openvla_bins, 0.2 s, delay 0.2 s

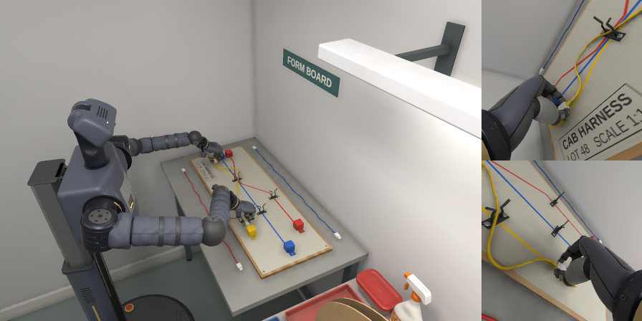R 25 269 1582, 10 87 47, 87 -31 39, 4, tips 15 34 124, 16 60 125, 6 45 63, -10 42 56, -22 41 51. L -138 1 1981, -5 65 76, -95 21 -23, 5, tips 16 -33 124, 16 -60 126, 7 -45 63, -10 -43 56, -22 -42 51. Base. Camera 1148, -4 -82 -57

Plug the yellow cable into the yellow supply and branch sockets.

129 129 126 128 128 128 0 128 128 128 128 128 128 128 128 128 128 128 128 128 128 128 127 128 130 128 128 128 0 128 128 128 128 128 128 128 128 128 128 128 128 128 128 128 128 128 128
